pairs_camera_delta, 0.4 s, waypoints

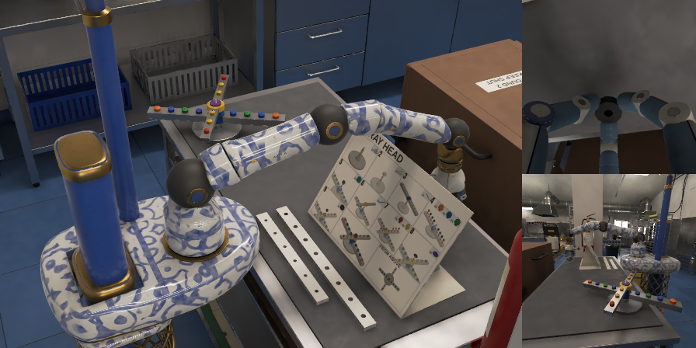R 485 97 1760, 8 78 62, 27 -62 74, 20, tips 0 -18 146, 16 8 146, -16 9 146. Base. Camera 1206, 0 -79 -61

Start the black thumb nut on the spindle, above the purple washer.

position x=+0 y=-21 z=-16 rotation rx=+0.0 ry=+0.0 rz=+0.0 grip=-15 thumb thumb_x=+0 thumb_y=+10 thumb_z=-5 index index_x=-14 index_y=-7 index_z=-7 middle middle_x=+14 middle_y=-8 middle_z=-7
